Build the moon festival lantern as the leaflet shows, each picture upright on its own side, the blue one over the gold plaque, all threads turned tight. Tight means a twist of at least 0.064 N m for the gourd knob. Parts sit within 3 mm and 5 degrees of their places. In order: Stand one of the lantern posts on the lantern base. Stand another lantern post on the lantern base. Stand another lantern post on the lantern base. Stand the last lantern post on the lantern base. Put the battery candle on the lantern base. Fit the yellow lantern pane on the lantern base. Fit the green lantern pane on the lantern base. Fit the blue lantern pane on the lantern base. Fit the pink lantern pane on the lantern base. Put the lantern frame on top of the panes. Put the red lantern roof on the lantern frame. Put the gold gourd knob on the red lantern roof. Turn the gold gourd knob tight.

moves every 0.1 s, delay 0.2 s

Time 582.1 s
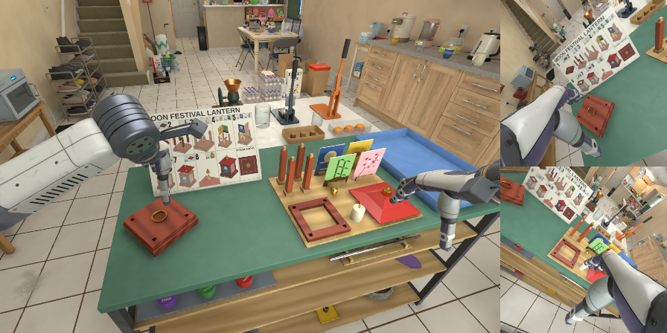C537 R579586327500600500474500597096t515488623i521606624m504606625r487607622l472604602e617501237 L449586354500600500526500403096t515512623i521394624m504394625r487393622l472396602e391563284 E485536

hold
Rm500498500
Ri498500500m500481499r500489501l500498501
Ri496500500m500456485r500458494l502476507
Ri495500500m502446462r502437467l506446496
Rm502461457r503451448l507440468
Ri498500500m502484471l505464455
Rl501491466
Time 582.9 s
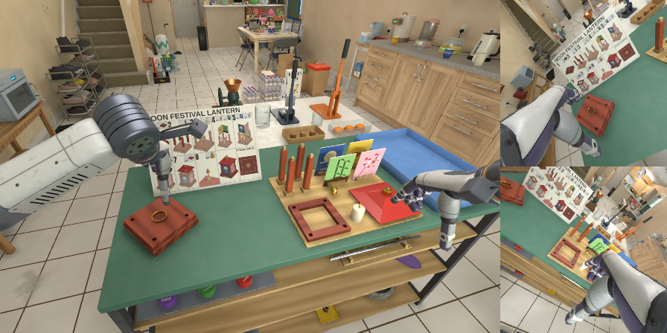C537 R579586327500600500474500597076t515488623i517605624m505552598r489548601l476560605e617501237 L449586354500600500526500403096t515512623i521394624m504394625r487393622l472396602e391563284 E485536

Rm500499494l500501485
Rt500501500i500499500m500500495r500501495
R500499500t500512501i500489501l500500497
R500498500t500515501i500487501e504506497
R500498500t500514501i500485501e505507497
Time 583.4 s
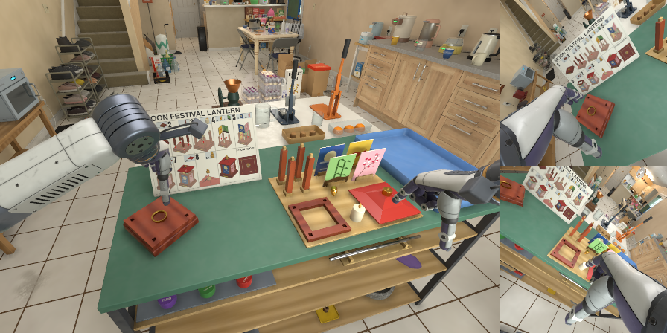C537 R579586327500600500474500597069t515489623i515604624m506543575r490540568l479539561e617501237 L449586354500600500526500403096t515512623i521394624m504394625r487393622l472396602e391563284 E485536

R500499500t500513500i500486500
Rt500513500i500487500
Rt500513500i500488500
Rt500505500i500495500
Rt500498500i500499500 B500500501
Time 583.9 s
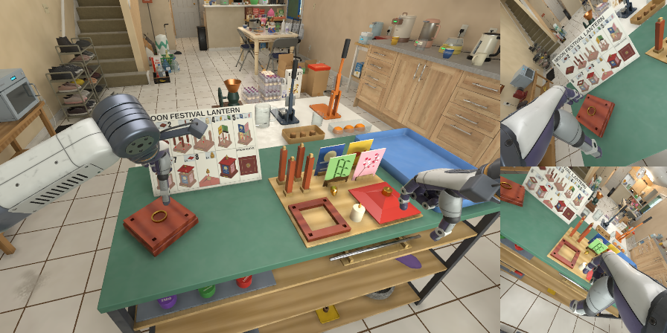C537 R579585327500600500474500597034t515513624i515580625m506544574r490540566l478539559e618503236 L449586354500600500526500403096t515512623i521394624m504394625r487393622l472396602e391563284 E485536

Rt500502500i500498500 B500498507
B500495518
Rt500503500 B500492529
Rt501516497i501484497m500500498r500500498l501501499 B500489540
Rt500502500i499500500m500500501r499500500l501500500 B499486549
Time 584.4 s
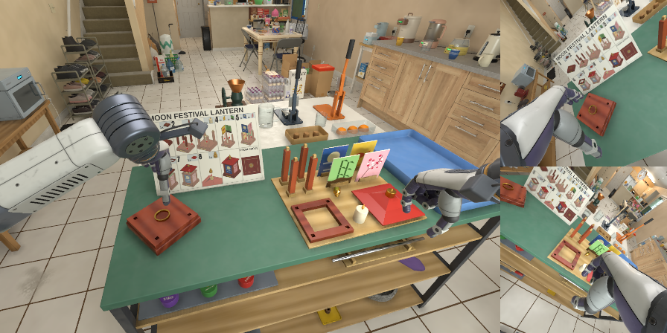C536 R579585327500600500474500597027t515518625i516574625m506544574r490540566l478539559e619503238 L449586354500600500526500403096t515512623i521394624m504394625r487393622l472396602e390563283 E485536

Rm500500501r500500501 B498483557
Ri499508501r500500501l500500501 B498481564
B497480570
B495479574
Rt500499500 B494478576
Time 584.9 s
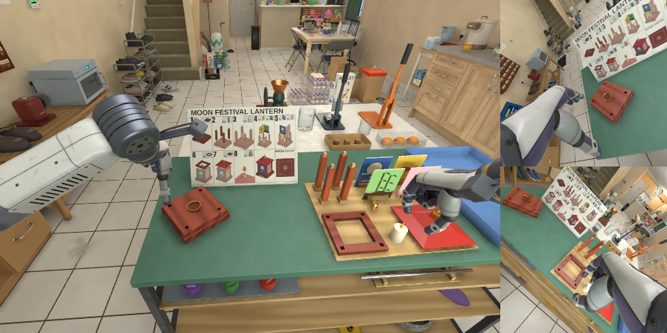C536 R579585327500600500474500597024t515520624i515574625m506543574r490540566l479539560e619503240 L449586354500600500526500403096t515512623i521394624m504394625r487393622l472396602e390563281 E485536

B492478578
B491479576
B491480575
B490482570
B490485565
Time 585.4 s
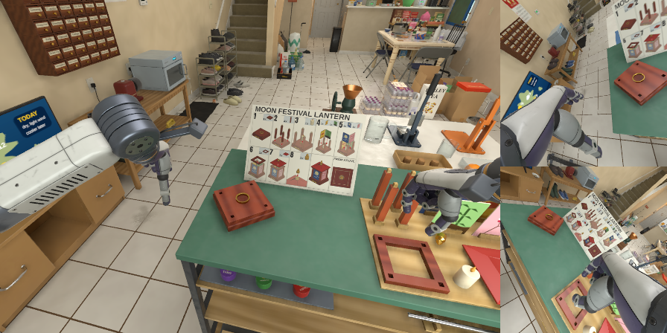C536 R579585327500600500474500597025t515519624i515574625m506543574r490540566l479539560e619503240 L449586354500600500526500403096t515512623i521394624m504394625r487393622l472396602e390563281 E485536

B490487558
B491489550
B493491541
B495494530
B496496519
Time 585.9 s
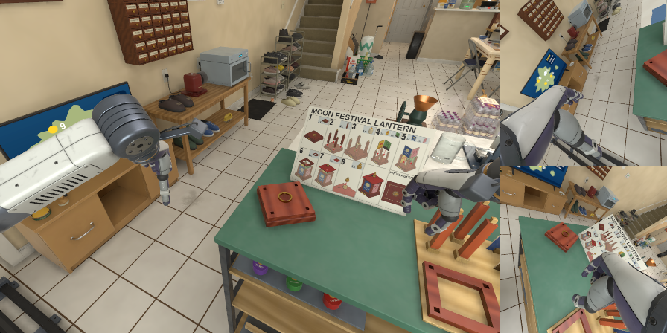C536 R579585327500600500474500597025t515519624i515574625m506543574r490540566l479539560e619503238 L449586354500600500526500403096t515512623i521394624m504394625r487393622l472396602e390563283 E485536

B498498508
hold
hold
hold
hold
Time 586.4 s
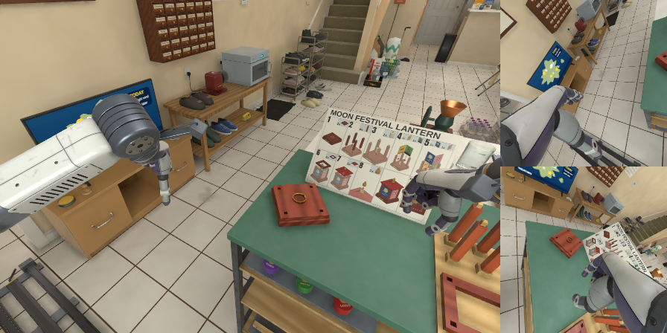C536 R579585327500600500474500597025t515519624i515574625m506543574r490540566l479539560e618503236 L449586354500600500526500403096t515512623i521394624m504394625r487393622l472396602e391563285 E485536

hold
E499500
E484503
E456509
E422515
E396520
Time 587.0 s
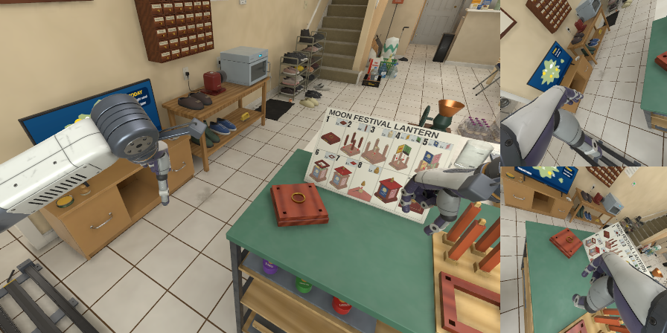C537 R575585330500600500471500596025t515519624i515574625m506543574r490540566l479539560e618503240 L445586353500600500529500404096t515512623i521394624m504394625r487393622l472396602e389563281 E483537

E386522
E393520
E420515
E454509
hold
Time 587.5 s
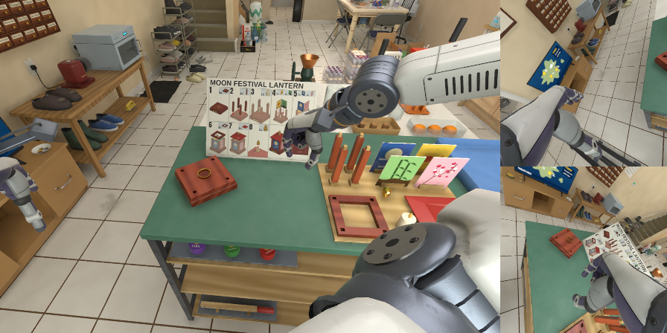C543 R511583357500600500426500567025t515519624i515574625m506543574r490540566l479539560e594500302 L388583310500600500574500433096t515512623i521394624m504394625r487393622l472396602e376560219 E452543

hold
hold
hold
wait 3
R501499504500501500500
R504498512501503501500e505507501
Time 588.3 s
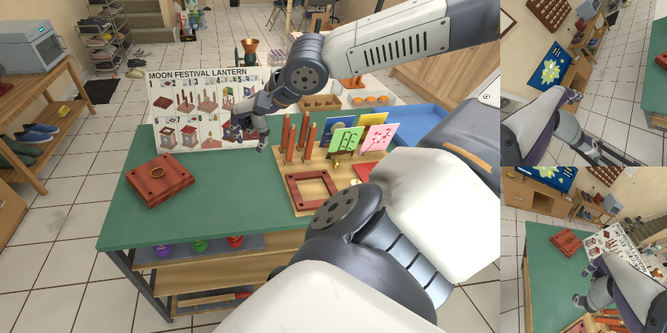C544 R497582358500600500419500559025t515519624i515574625m506543574r490540566l479539560e585500312 L379583297500600500581500442096t515512623i521394624m504394625r487393622l472396602e378560206 E446544

R508496521502505502500e510514502
R512495530502508503500e513520504
R516496538502510504500e514525506
R520497544502512504500e514530508
R524499548502514503500e514534509
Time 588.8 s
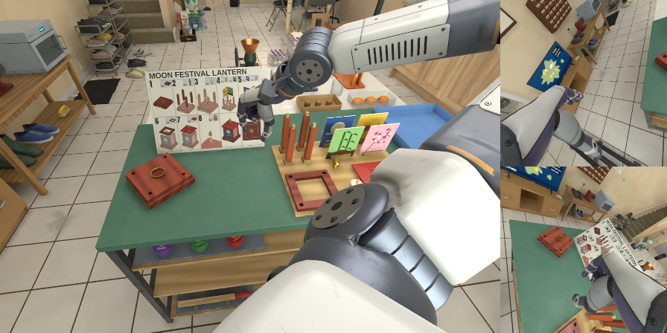C544 R503580373495600503428494569025t515519624i515574625m506543574r490540566l479539560e590508314 L379583297500600500581500442096t515512623i521394624m504394625r487393622l472396602e378560206 E446544

R527503551501515503500e512538512
R528508552500516503500e508539515
R528511551499516502500e504539517
R527515549499516500500e499538519
R523517546498515499500e495535520
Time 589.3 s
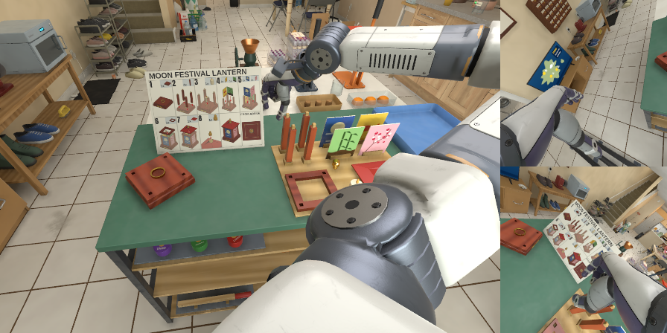C544 R516583398491599505448491585025t515519624i515574625m506543574r490540566l479539560e595528321 L379583297500600500581500442096t515512623i521394624m504394625r487393622l472396602e378560206 E446544

R520517542498515498500e491534522
R517516539498514497500e488530522
R514514534498512497500e487522519
R511511529498511497500e486517518
R508508524499509497500e487513516
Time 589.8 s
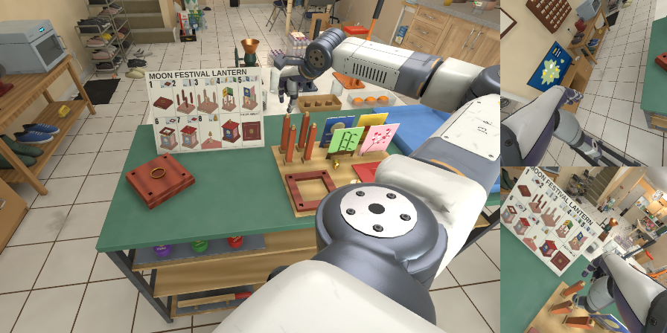C544 R527592421495600502473497596025t515519624i515574625m506543574r490540566l479539560e590545332 L379583297500600500581500442096t515512623i521394624m504394625r487393622l472396602e378560206 E446544

R506505520499507497500e489510513
R505503515499506497500e490506510
R503501509500505497500e494503507
R502501505
hold
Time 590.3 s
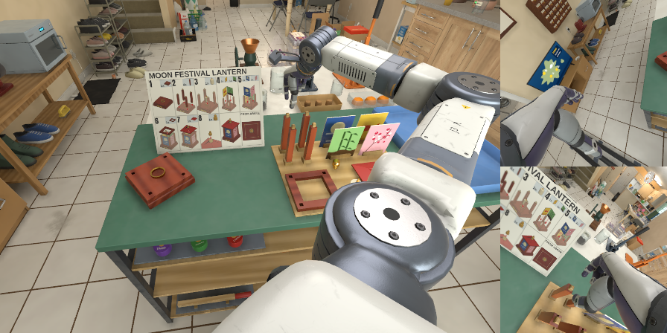C544 R530594429500600500484500599025t515519624i515574625m506543574r490540566l479539560e585549339 L379583297500600500581500442096t515512623i521394624m504394625r487393622l472396602e378560206 E446544

R500500500500500500500
hold
hold
R500504500
R500508500
R501516500
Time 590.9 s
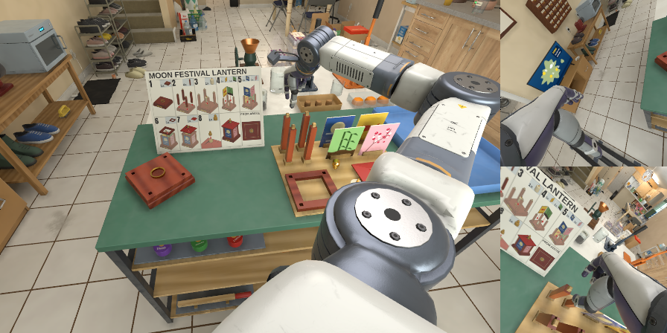C544 R530595429500600500484500599025t515519624i515574625m506543574r490540566l479539560e584549339 L379583297500600500581500442096t515512623i521394624m504394625r487393622l472396602e378560206 E446544

R501523500
R501527500
R500528500
R500527500
R500525499
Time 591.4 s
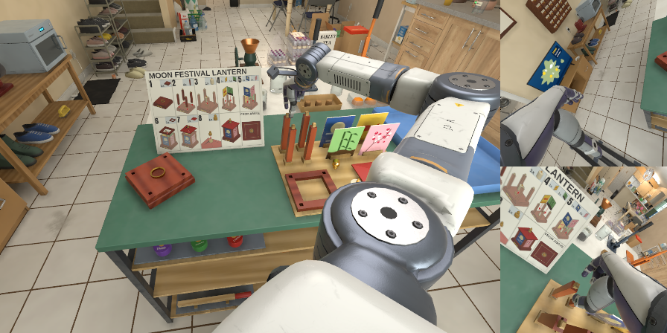C544 R530606429500600500484500599025t515519624i515574625m506543574r490540566l479539560e584549339 L379583297500600500581500442096t515512623i521394624m504394625r487393622l472396602e378560206 E446544

R501519499
R501511500500500501500
R500505500
hold
hold
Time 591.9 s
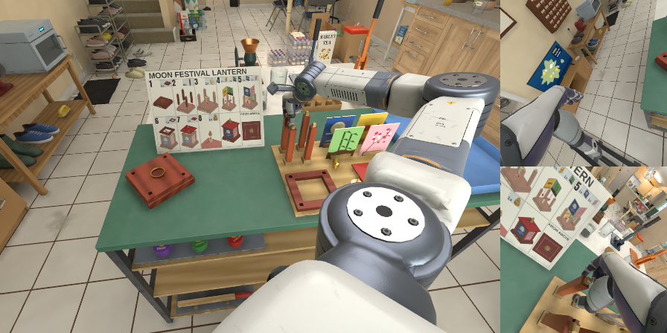C544 R530615429499600500484500599025t515519624i515574625m506543574r490540566l479539560e583549340 L379583297500600500581500442096t515512623i521394624m504394625r487393622l472396602e378560206 E446544

Rt500506500i500494500
Rt500513500i500488500
Rt500512500i501488500
Rt500503499i500497499
Rt500508498i501491498m500500498r500500498l500500498
Rt501515495i502485495m500500497r500500497
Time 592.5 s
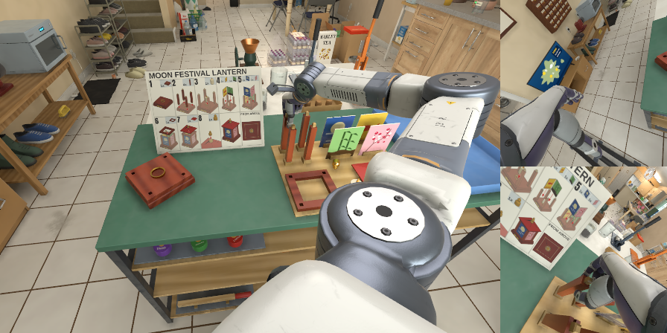C544 R530615429499600500484500599008t515530625i516564626m506543574r490540566l479539560e583549340 L379583297500600500581500442096t515512623i521394624m504394625r487393622l472396602e378560206 E446544

R500499500t502519494i503482494m500500497r500500497l501500497
R500495500m500500497r500500497
R500489500t502518494i503483494m500500497r500500497l501501497
R500481500m500500497r500500497
R500476500m500500497r500500497l500500498
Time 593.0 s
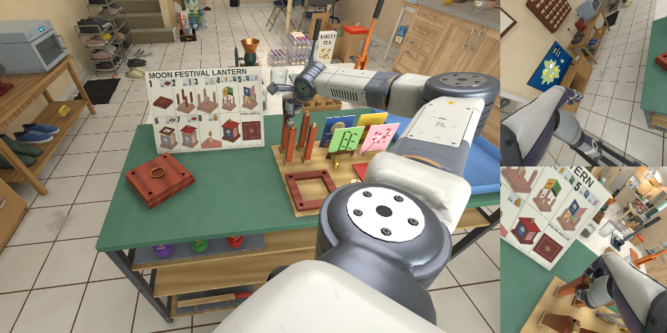C544 R530614429499600500484500599006t515532624i516561625m506544570r490540562l479539556e584549340 L379583297500600500581500442096t515512623i521394624m504394625r487393622l472396602e378560206 E446544

R500478500m500500497r500501497l500500498
R500485500
R500493500m500500497r500501498l500501498
hold
R500500500
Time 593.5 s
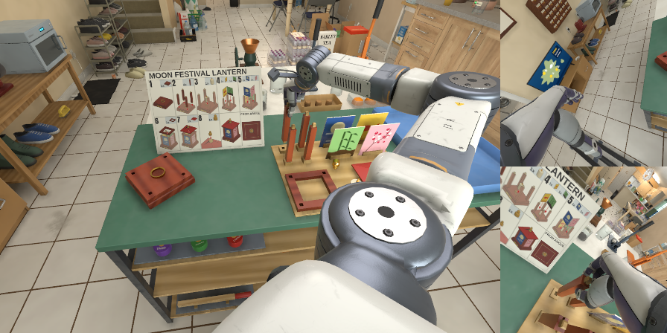C544 R530604429499600500484500599006t515532624i517561625m506544566r490541558l479540553e584549339 L379583297500600500581500442096t515512623i521394624m504394625r487393622l472396602e378560206 E446544

Rm500501498r499501499l500501499
R499499499
R493497496500499500500
R485496492500498500500t503518494r500502499
R473497486500496500500
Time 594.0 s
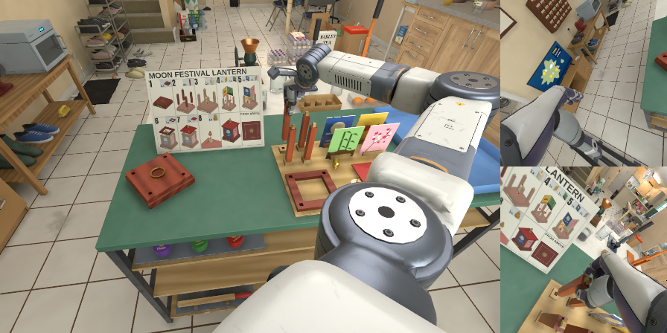C544 R528603428499600500484500599006t515532624i517562625m506545563r490542556l478542551e584548339 L379583297500600500581500442096t515512623i521394624m504394625r487393622l472396602e378560206 E446544

R462499480500494500500
R455500476500493500500
R453500474500493500500
R452500473500493500500
R453500474500494500500
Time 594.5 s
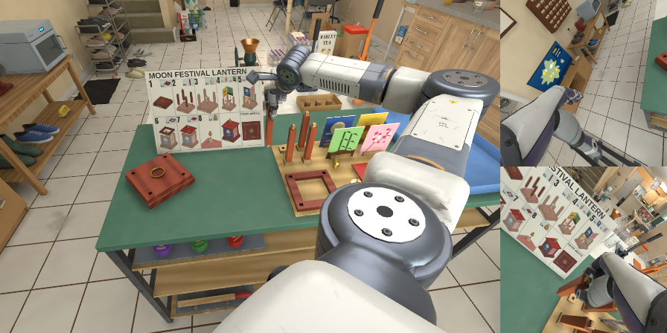C544 R507603416499600500473500596006t516532624i517562625m506545563r490543556l478542551e581549342 L379583297500600500581500442096t515512623i521394624m504394625r487393622l472396602e378560206 E446544

R452500474500493501500
R452500474500493501500
R453500474499493500500
R452499474500493500500
R452500475500493500500e472501516 Le500500501
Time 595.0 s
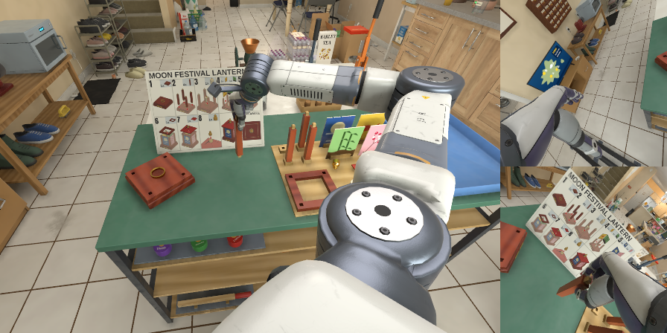C544 R481602402499600500461499592006t516532624i517562625m506545563r490543556l478542551e571550349 L379583297500600500581500442096t515512623i521394624m504394625r487393622l472396602e378560206 E446544

R453500474500493501500e469500516
R452499474500493501500e467499515
R453500474500493500500
R452500474500493500500
R452500474500493501500
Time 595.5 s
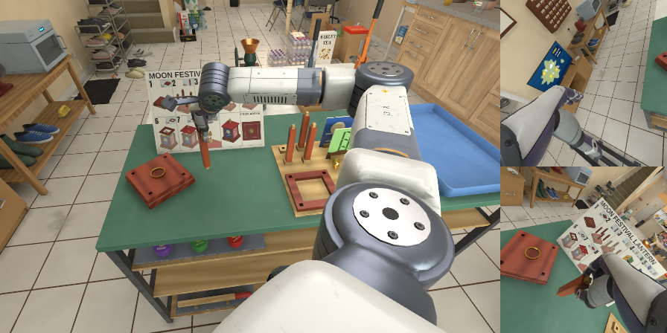C544 R458603390498600500450499587006t516532624i517562625m506545563r490543556l478542551e554551357 L379583297500600500581500442096t515512623i521394624m504394625r487393622l472396602e378560206 E446544

R452500474500493501500
R453500475500493500500e458500507 Le500501500
R454500474500493500500e458498505
R456500476500494501500
R464503480500495501500
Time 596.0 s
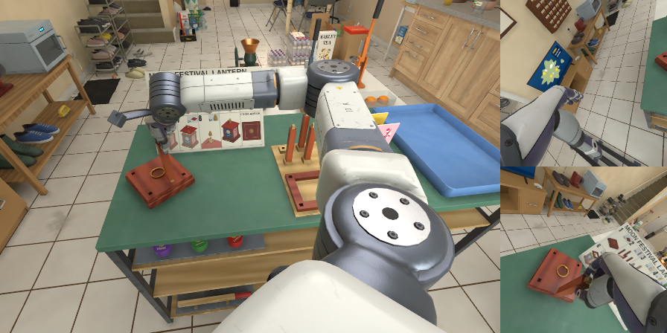C544 R430603375498600500438499579006t516532624i517562625m506545563r490543556l478542551e532552362 L379583297500600500581500442096t515512623i521394624m504394625r487393622l472396602e378560206 E446544

R476506486500496500500
R488506494
R496506498
hold
hold
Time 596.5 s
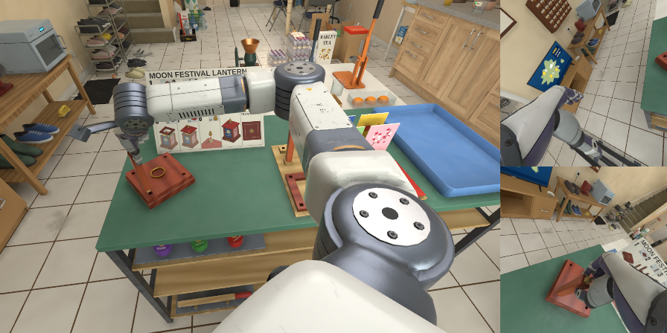C544 R421605370498600500435499576006t516532624i517562625m506545563r490543556l478542551e521553362 L379583297500600500581500442096t515512623i521394624m504394625r487393622l472396602e378560206 E446544

hold
hold
hold
R501502501501499500500
R501503501501498500500
R501504501501498500500
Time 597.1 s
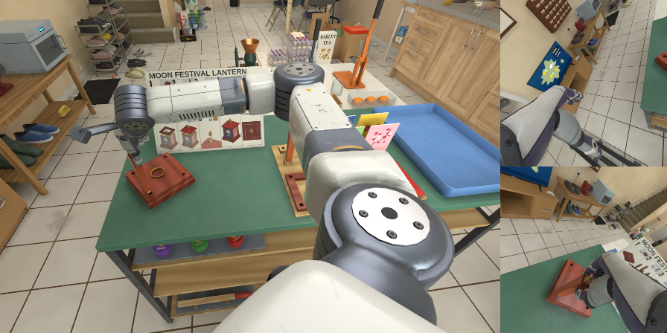C544 R421606370498600500435498576006t516532624i517562625m506545563r490543556l478542551e521553362 L379583297500600500581500442096t515512623i521394624m504394625r487393622l472396602e378560206 E446544

R500505501
R500508500
R500510500
R500510500
R500507500
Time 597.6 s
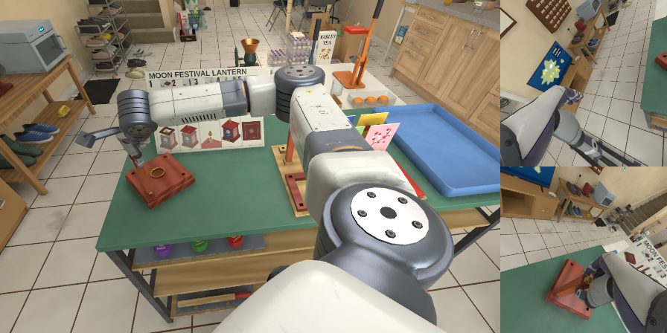C544 R421609370498600501433498574006t516532624i517562625m506545563r490543556l478542551e522555362 L379583297500600500581500442096t515512623i521394624m504394625r487393622l472396602e378560206 E446544

R500503500
hold
hold
hold
R500502500t502509497i501491497
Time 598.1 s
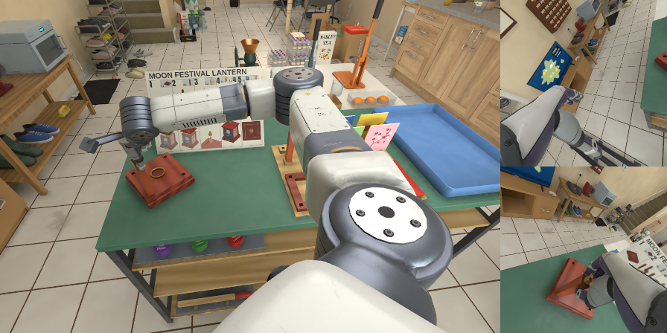C544 R421611370498600501433497574006t516532624i517562625m506545563r490543556l478542551e521556362 L379583297500600500581500442096t515512623i521394624m504394625r487393622l472396602e378560206 E446544

Rt500500501i500499500
Rt500498500i500502500
Rt500496500i500504500
Rt500492499i500509500m500499503r500499502l500499501
Rt499491500i499509500m500499507r500496504l500500503
Rt500494500i499505500m500498507r500499505l500499503
Rm500500506r500499503l501498506
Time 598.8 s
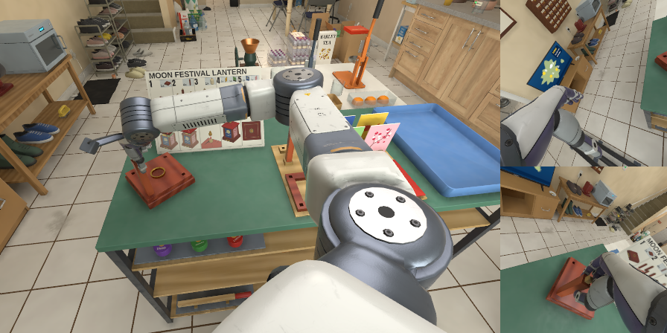C544 R421612370498600501433498574020t515523624i516572625m506543568r490541559l478541553e521556362 L379583297500600500581500442096t515512623i521394624m504394625r487393622l472396602e378560206 E446544

R500494500m500500505r500501504
R500484500l501499504
R500475500r500500503
R500470500r500500502e501485501
R503475501t500498500i500502500
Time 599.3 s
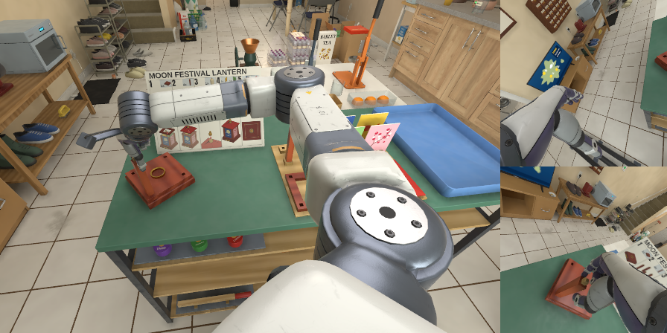C544 R421606370498600501433497574022t516521624i515572625m506543574r490541564l479539559e522554362 L379583297500600500581500442096t515512623i521394624m504394625r487393622l472396602e378560206 E446544

R507487503r500499501
R516497508500502499500r500499501
R528500515500504500500
R539500520499505500500m500500501
R546500522499506500500
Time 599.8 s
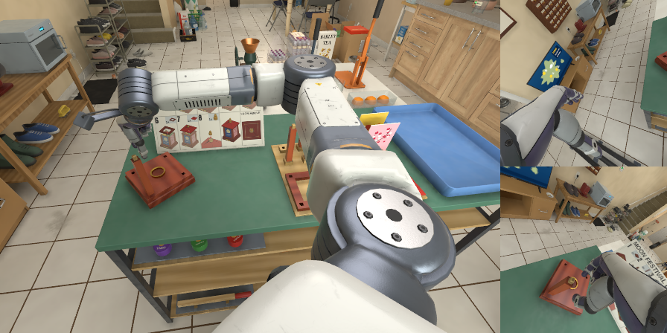C544 R428598374498600502435497576024t515520624i515574625m506543574r490540566l479539559e529550362 L379582297500600500581500442096t515512623i521394624m504394625r487393622l472396602e378560206 E446544

R548500523500506500500
R547500523500506500500
R547501523500506499500
R548501524500506499500
R547500524500506500500
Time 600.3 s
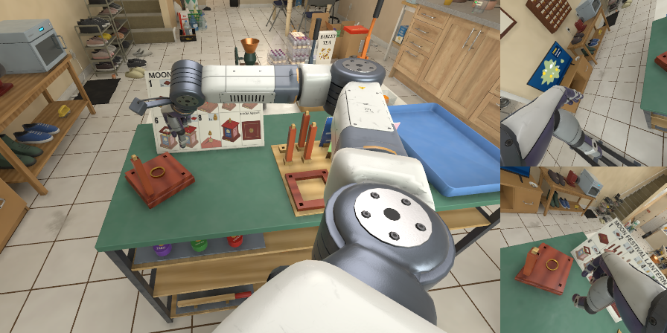C544 R456599387498600501445498584024t515519624i515574625m506543574r490540566l479539559e551551358 L379582297500600500581500442096t515512623i521394624m504394625r487393622l472396602e378560206 E446544

R547499523499507500500
R548500523499507499500
R548500524500506499500
R548500524500506500500
R548500524500507500500
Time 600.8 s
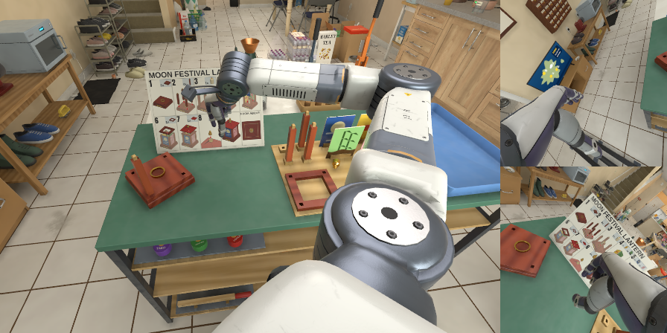C544 R479598399499600501454499589024t515519624i515574625m506543575r490540566l479539559e570550350 L379582297500600500581500442096t515512623i521394624m504394625r487393622l472396602e378560206 E446544

R547500523500507500500
R547500523500506499500
R548500523500506499500
R548500524500506500500e517501485 Le500500499
R548500524500506500500e515502487
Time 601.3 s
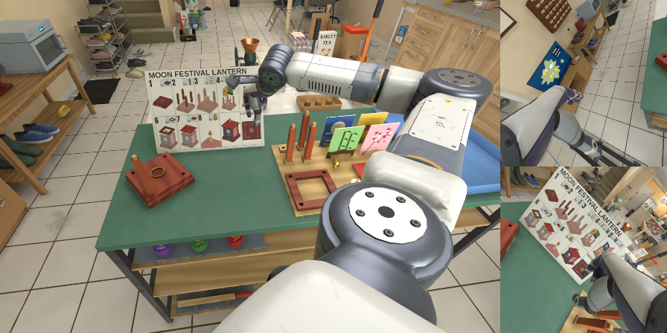C544 R505598411499600501465499594024t515519624i515574625m506543575r490540566l479539559e582548341 L379582297500600500581500442096t515512623i521394624m504394625r487393622l472396602e378560206 E446544

R547500523500506500500e511501489
R547501523500507499500e509500491
R547500523500507500500e507501493
R546500523500506500500
R545500522500506500500
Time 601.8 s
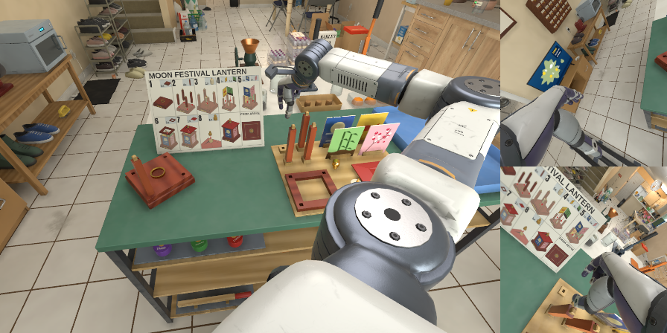C544 R530599424499600500477500597024t515519624i515574625m506543575r490540566l479539559e588550335 L379583297500600500581500442096t515512623i521394624m504394625r487393622l472396602e378560206 E446544

R537501518500505500500
R526503513500504499500
R514504507
hold
hold
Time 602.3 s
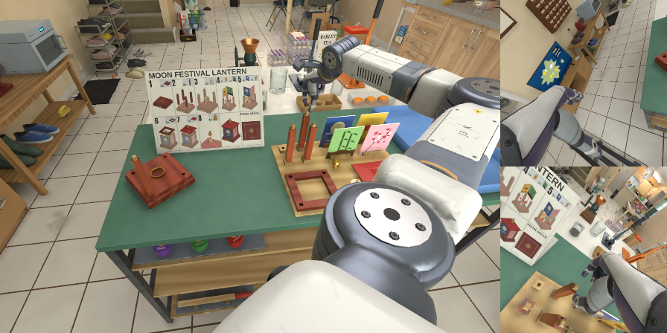C544 R547600432500600499484500599024t515519624i515574625m506543575r490540566l479539559e589549334 L379583297500600500581500442096t515512623i521394624m504394625r487393622l472396602e378560206 E446544

hold
R500500500
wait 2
R500504500
R500509500
R500516500
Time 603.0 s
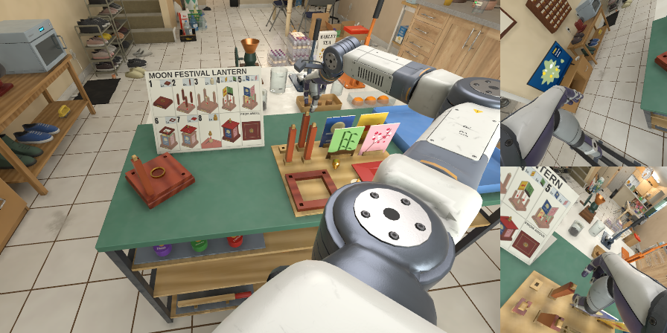C544 R548601432500600500484500599024t515519624i515574625m506543575r490540566l479539559e589549334 L379583297500600500581500442096t515512623i521394624m504394625r487393622l472396602e378560206 E446544

R500522500
R500526500
R500525500
R500518500
R500512500
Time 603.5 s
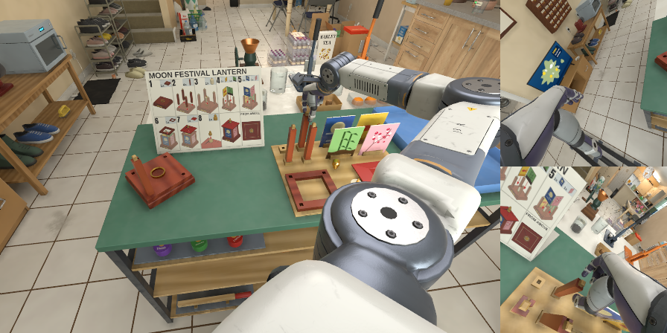C544 R548612432500600500484500599024t515519624i515574625m506543575r490540566l479539559e588549335 L379583297500600500581500442096t515512623i521394624m504394625r487393622l472396602e378560206 E446544

R500506500
hold
hold
Rt500505500i500495500
Rt500511500i500489500
Rt500511500i500489500
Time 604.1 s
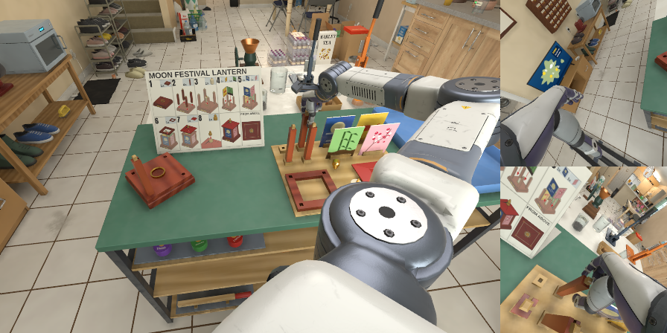C544 R548615432500600500485500599024t515520624i515574625m506543575r490540566l479539559e588549336 L379583297500600500581500442096t515512623i521394624m504394625r487393622l472396602e378560206 E446544

hold
Rt500503499i500496499m500500499
Rt500509497i501489496m500500497r500500498l500500498
Rt501517495i503483494r500500497
Ri503484494m500500497r500500497l501500497
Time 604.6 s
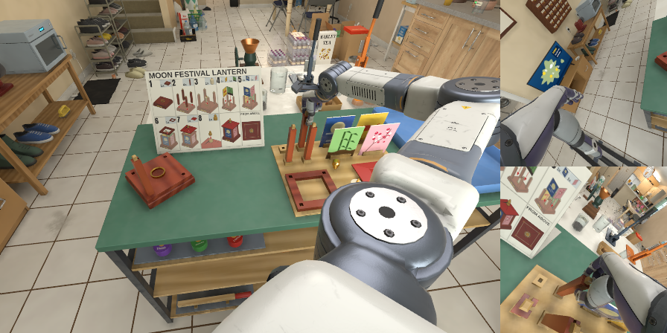C544 R548615432500600500485500599008t516530624i515563625m506543574r490540566l479539559e588549336 L379583297500600500581500442096t515512623i521394624m504394625r487393622l472396602e378560206 E446544

R500499500t502517495i503484495m500500497r500500497
R500495500m500500497r500500497l501501498
R500489500i502483494m500500497r500500497l500500498
R500481500m500500497r500500497l500500498e504502496
R500475500e504503496
